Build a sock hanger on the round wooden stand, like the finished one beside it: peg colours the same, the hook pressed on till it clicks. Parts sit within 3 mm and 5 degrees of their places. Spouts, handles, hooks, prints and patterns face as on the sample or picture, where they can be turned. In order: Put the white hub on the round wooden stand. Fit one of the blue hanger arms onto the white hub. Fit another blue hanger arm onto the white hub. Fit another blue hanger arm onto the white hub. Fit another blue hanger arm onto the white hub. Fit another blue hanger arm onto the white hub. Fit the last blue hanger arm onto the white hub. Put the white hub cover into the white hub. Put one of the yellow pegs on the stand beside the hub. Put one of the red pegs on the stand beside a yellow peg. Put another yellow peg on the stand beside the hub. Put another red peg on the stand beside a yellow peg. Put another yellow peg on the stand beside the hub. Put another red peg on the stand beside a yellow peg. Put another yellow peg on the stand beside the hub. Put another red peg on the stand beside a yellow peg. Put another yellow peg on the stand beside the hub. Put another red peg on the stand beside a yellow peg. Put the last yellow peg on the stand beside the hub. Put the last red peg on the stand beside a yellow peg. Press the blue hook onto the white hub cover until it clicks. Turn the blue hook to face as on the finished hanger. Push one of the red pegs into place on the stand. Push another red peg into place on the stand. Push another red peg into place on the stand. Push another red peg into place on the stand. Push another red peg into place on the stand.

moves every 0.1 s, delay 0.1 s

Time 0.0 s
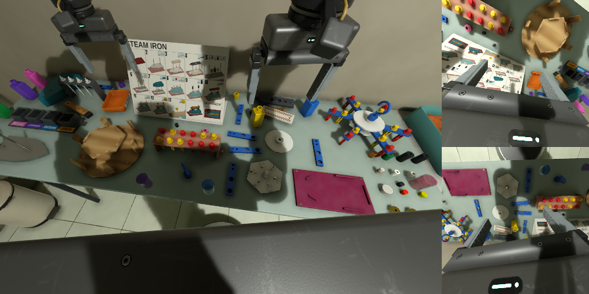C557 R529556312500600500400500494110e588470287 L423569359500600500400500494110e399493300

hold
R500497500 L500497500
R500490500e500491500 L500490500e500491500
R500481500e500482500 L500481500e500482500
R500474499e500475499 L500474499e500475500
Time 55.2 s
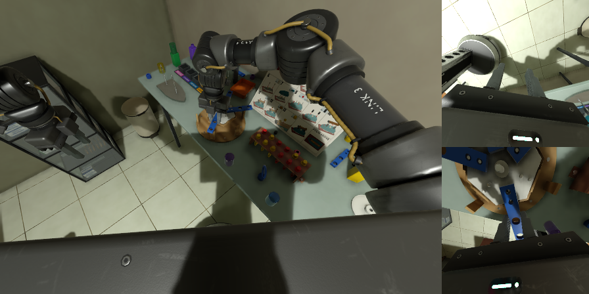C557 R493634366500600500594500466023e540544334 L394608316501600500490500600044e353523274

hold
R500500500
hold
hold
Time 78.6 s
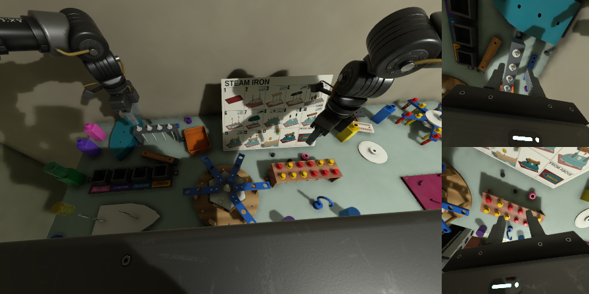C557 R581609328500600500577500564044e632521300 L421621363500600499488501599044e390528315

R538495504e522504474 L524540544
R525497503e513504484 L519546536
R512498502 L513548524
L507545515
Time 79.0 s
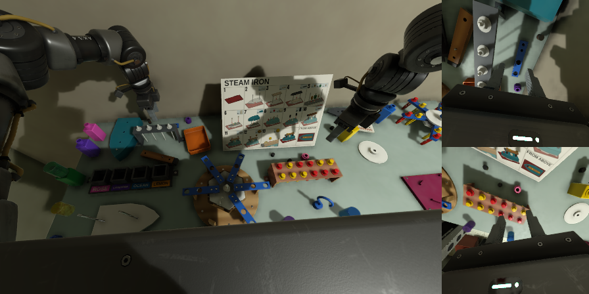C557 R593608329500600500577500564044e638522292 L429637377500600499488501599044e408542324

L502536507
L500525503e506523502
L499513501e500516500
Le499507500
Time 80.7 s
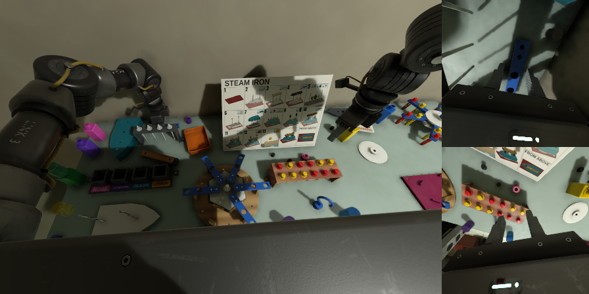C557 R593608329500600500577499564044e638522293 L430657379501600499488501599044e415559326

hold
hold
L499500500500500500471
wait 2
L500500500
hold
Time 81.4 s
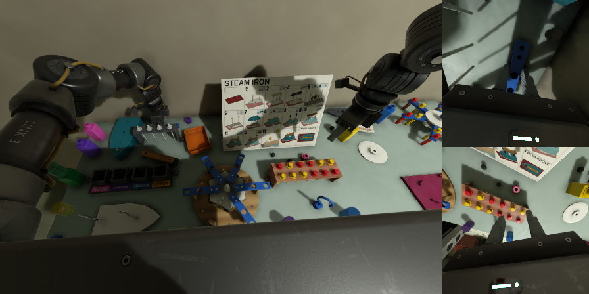C557 R593608329500600500577499564044e638522293 L430657379501600499488501599023e415559326

hold
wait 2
L500489500500500500490
L501476499
L503459496500502500500
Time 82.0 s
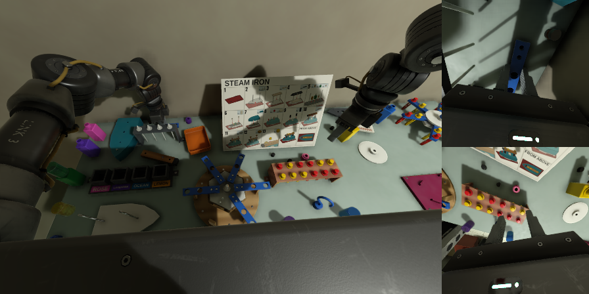C557 R593608329500600500577500564044e638522293 L430653379501600500488501599023e414556326

L505449490500505500500
L511439482500510500500
L516438474500515500500e481448490
L524445462499522500500
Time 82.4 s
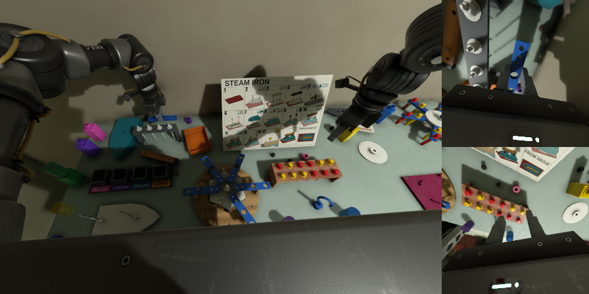C557 R593608329500600500577500564044e639522293 L435629372500600501503499600023e406539323

L529458452499528500500
L535476443499533500500
L538489438499536500500
R500500500 L540499436499538500500e506488499
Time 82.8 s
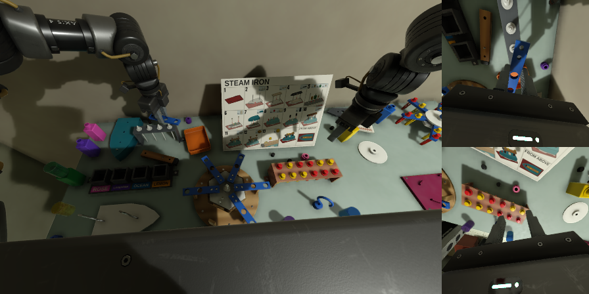C557 R593608329500600500577500564044e638522293 L446620353500600500539500592023e401527320

L541504436499538500500e513490502
L542507436499538500500
L542509435499538500500
L541510434499539500500
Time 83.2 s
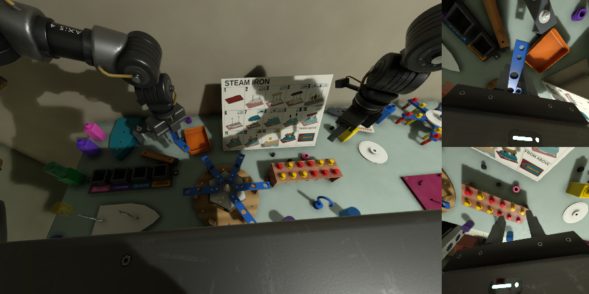C557 R593608329500600500577500564044e638522293 L464623326499600500582500557023e408524321

L541510435499538500500
L541510435499538499500e556506510
L541510436500538499500e564506508
L540511436500538500500e572508505
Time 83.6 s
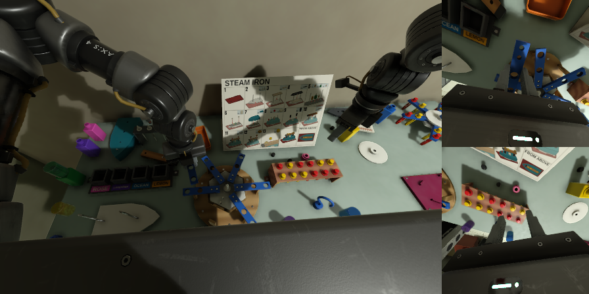C557 R593608329500600500577499564044e638522293 L477626305500600501599500516023e429526325

L540511437500537500500e579510499
L537510441499534500500e578512492
L533511448499530500500e571513488
L524512462499522500500
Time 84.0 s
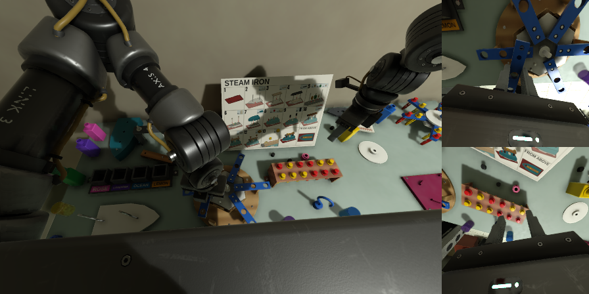C557 R593608329500600500577499564044e638522293 L491630282500600500595500470023e458531323

L514513476500514499500
L505510490500507499500
L501506497
L500502500500500500500
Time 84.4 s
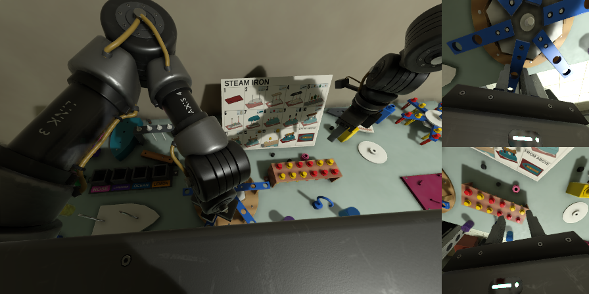C557 R593608329500600500577499564044e638522293 L495635276501600500591500458023e468535321

hold
hold
hold
hold
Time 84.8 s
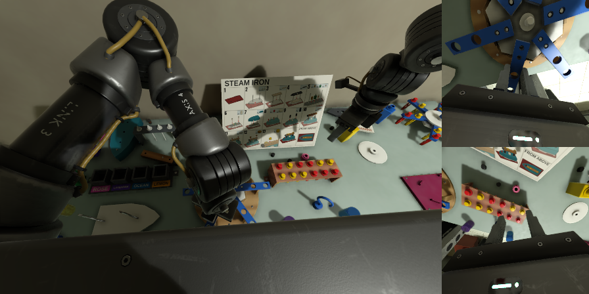C557 R593608329500600500577499564044e638522293 L495635276500600500591500458023e468536321

hold
L500504501
L500508501499501500500
L500511501
L500510501
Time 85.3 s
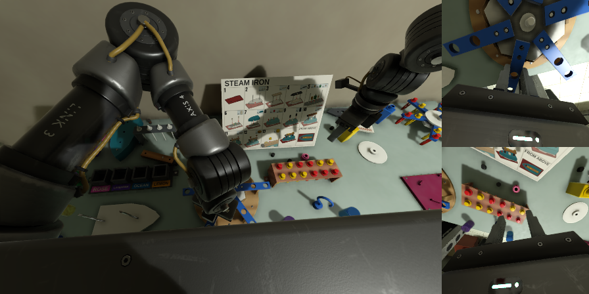C557 R593608329500600500577499564044e638522293 L495638276500600499591499457023e467538321

hold
hold
hold
L500501500500500500521
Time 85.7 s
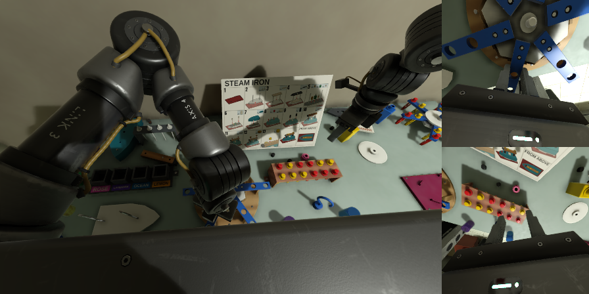C557 R593608329500600500577499564044e638522293 L495639276500600499590499457023e467540322

hold
hold
hold
hold
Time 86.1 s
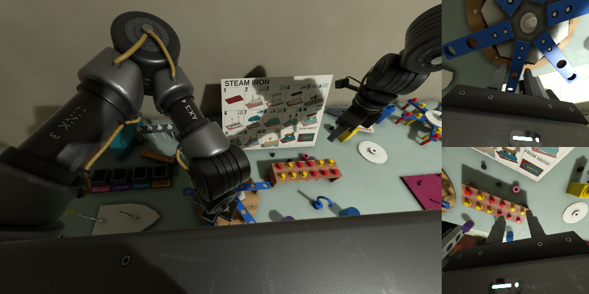C557 R593608329500600500577499564044e638522293 L495639276500600499590500457044e467540322

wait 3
R509504501500501500506 L499491500
R521509503500502500500 L497482502
R537516506499504500500 L488475510
R549521509500506500500 L478475519
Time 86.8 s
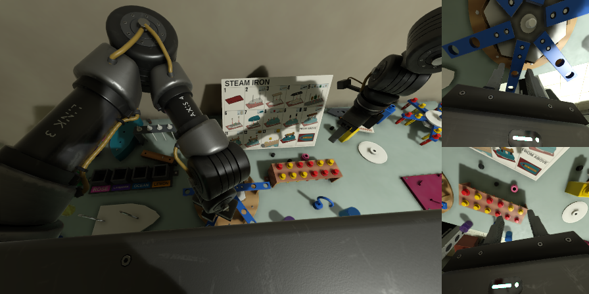C557 R600611330500600500578500562050e642526290 L494633277500600500590499457044e464535322

R558526511500507500500 L464478531
R563528512500507500500 L454481539
R565528512500507500500e512520484 L448484543
R565528512501507500500e508516489 L447485542
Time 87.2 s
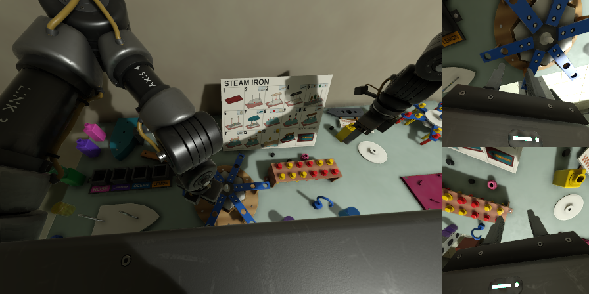C557 R623621334499600499584501554050e648535282 L478625291501600499590499457044e437527325

R566529511501507499500e505518495 L444485539501500501500
R566530511501507499500e502519501 L443485534
R566532511500508499500e500521506 L438485527
R564532512501507499500e495522514 L436486521
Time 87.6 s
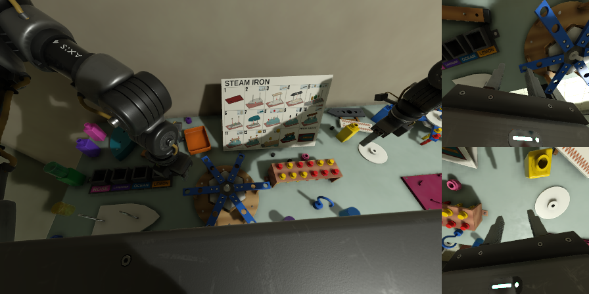C557 R648633338499600499589501546050e649541282 L456619305500600500590500457044e404522319

R558532512501506499500e493524519 L433487516
R549531510501505499500e489527522 L432488512
R534527507501504500500 L432487510
R521521504 L432487509e439500446
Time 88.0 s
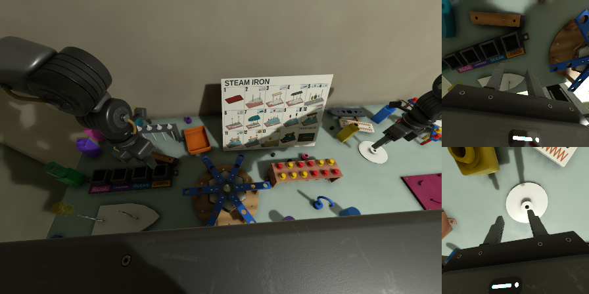C557 R666643341499600499592501540050e645551290 L434615309500600500590500457044e376521303

R509512503501501499500 L432487510e446503445
L432487510e456499446
L437488509e467497452
R499500500500500500500 L446490508e476499461
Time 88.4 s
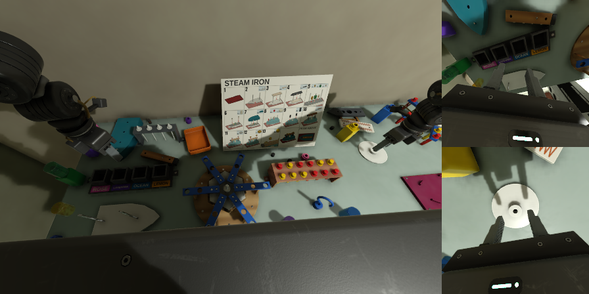C557 R670648342500600500592500539050e644553292 L408610313500600500590500457044e357522282

L460492507e484502473
L473494505
L487497503
hold
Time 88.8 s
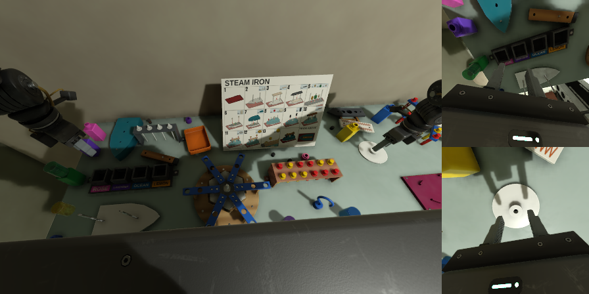C557 R670647342500600500592500539050e644553292 L394607315500600500590500457044e352522274

hold
L500500500
hold
hold
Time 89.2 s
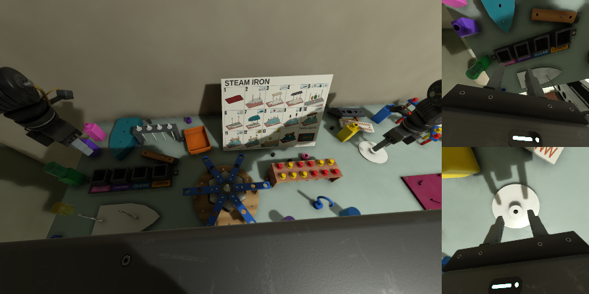C557 R670647342500600500592500539050e644553292 L393607316500600500590500457044e352522274

R501505500
R501511500
R501518500
R500519500
R500516500
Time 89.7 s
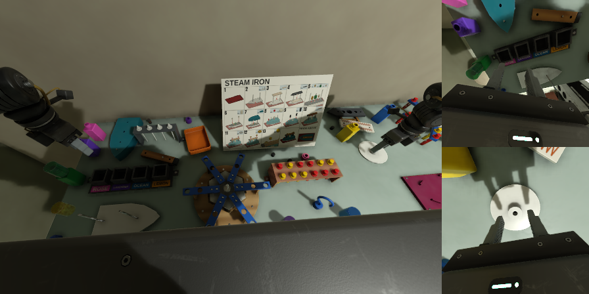C557 R670652342500600500592500539050e643556294 L393607316500600500590500457044e353522274

R500511500
hold
R500502500
hold
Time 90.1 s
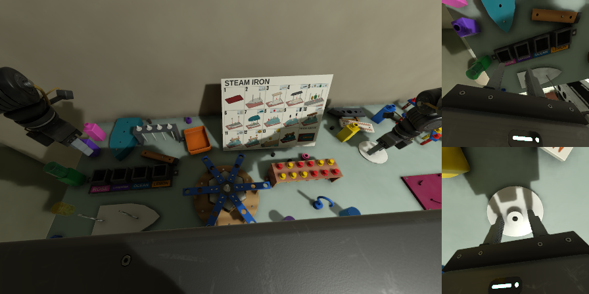C557 R670656342500600500592500539050e642558294 L393607316500600500590500457044e353522274

hold
hold
R500500500500500500473
L500500500
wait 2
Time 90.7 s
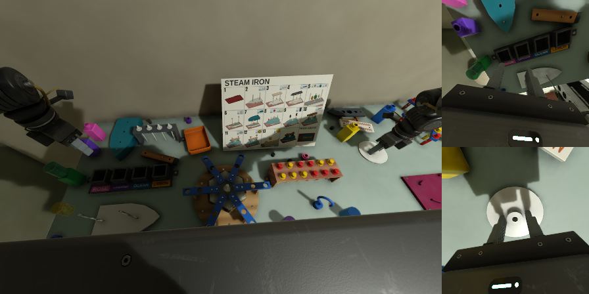C557 R670656342500600500592500539030e642558295 L393607316500600500590500457044e353522274

hold
hold
R500499500500500500492
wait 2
R500500499
R500498499
R500489500
R499478500
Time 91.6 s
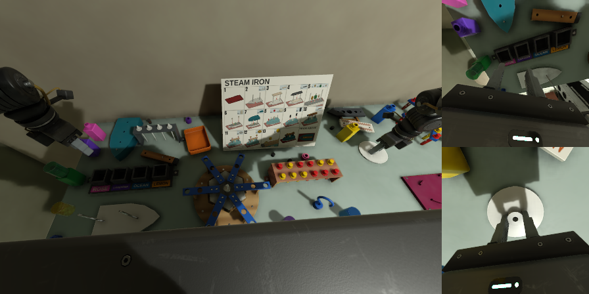C557 R670656342500600500592500539030e642557294 L393607316500600500590500457044e353522274

R495463499
R490452498
R480444496
R469445494
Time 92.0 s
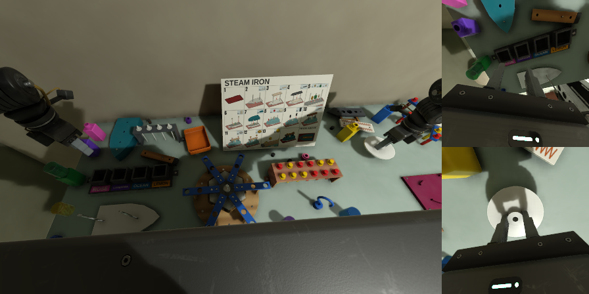C557 R668641342500600500592500539030e646548288 L393607316500600500590500457044e352522274

R455454492
R444466490500501500500e508482480
R435480488e505488487
R429490487e501492496
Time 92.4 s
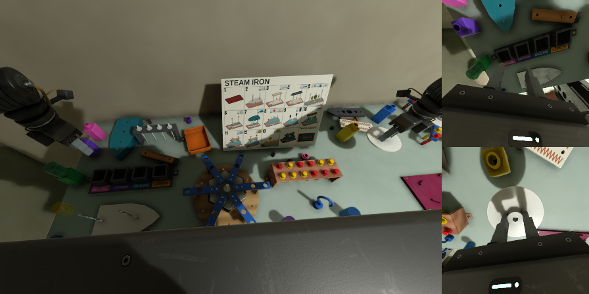C557 R647624339501600501593499538030e650541280 L393607316500600500590500457044e353522274

R426497486e497495505
R427500487499501501500e494494512
R427499487e489487519
R426499487e484486527
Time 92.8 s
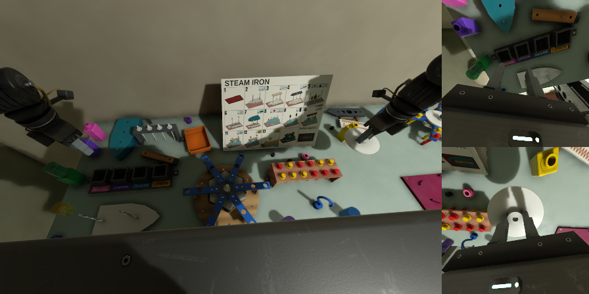C557 R620623334501600501593499537030e648539283 L393607316500600500590500457044e352522274

R426499486e479487533
R426500486499501501500e475489538
R426500486e470489542
R426499486e461488547
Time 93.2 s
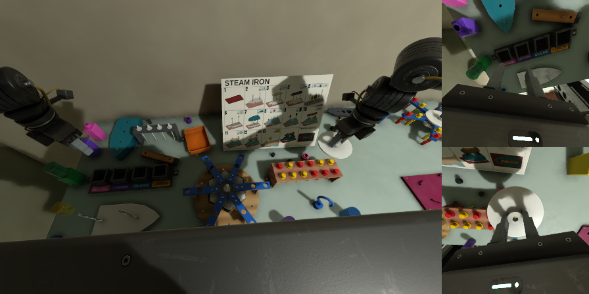C557 R596623330501600501593499537030e639534297 L393607316500600500590500457044e353522274

R425499486e453489550
R426500486e446490550
R425500486500501501500e438491549
R427500485e432491545
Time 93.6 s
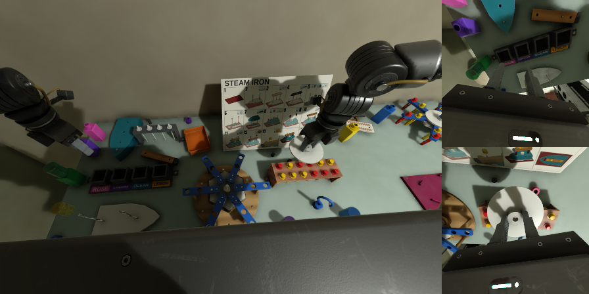C557 R565622324501600501593499536030e619529316 L393608316500600500590500457044e353522274

R428499481
R430500477499501500500
R433500471
R435500466
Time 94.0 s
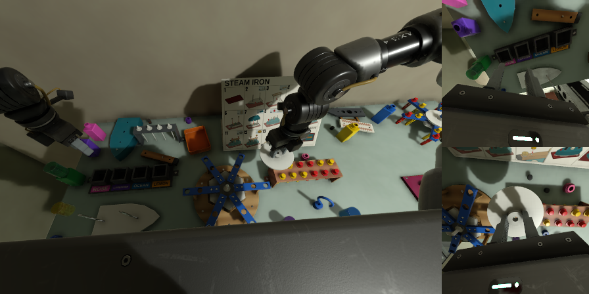C557 R538622316501600500594499535030e590527330 L393607316500600500590500457044e353522274

R438500462e416496514
R440501460e414496506
R445502462500501501500
R451504466
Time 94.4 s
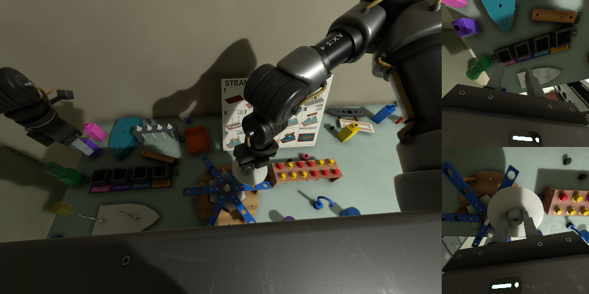C557 R517623303501600500594499535030e558526333 L393608316500600500590500457044e353522274

R465507476
R479509485
R491508494
R498505498
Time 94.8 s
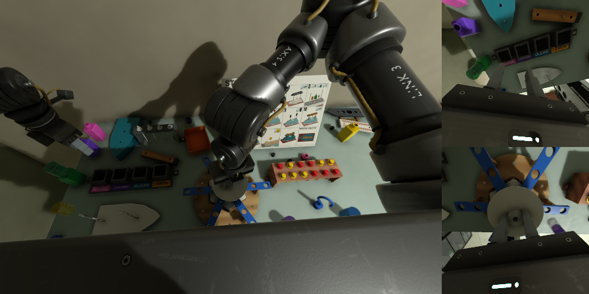C557 R505625295500600500594500534030e544529332 L393608316500600500590500457044e353522274

hold
hold
hold
hold
hold
